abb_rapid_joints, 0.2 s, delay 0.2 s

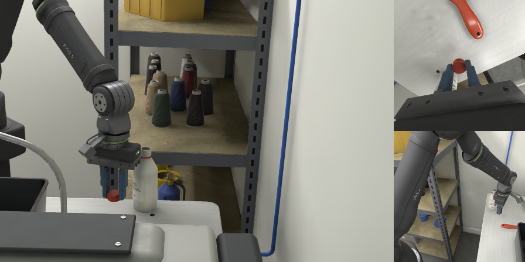R joints -3 46 83 0 51 -115, 592 33 59, 0 0 -100, -88 -47 0, 29. Camera 1515 -705 638, -64 69 -34, 73 69 5
MoveAbsJ [-3.3,45.6,83.0,0.0,51.2,-115.0], vmax, fine, tool0;
g_MoveTo 29.0;

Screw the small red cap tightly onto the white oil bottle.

MoveAbsJ [-5.8,39.3,78.8,-0.3,62.1,-114.6], vmax, fine, tool0;
g_MoveTo 1.1;
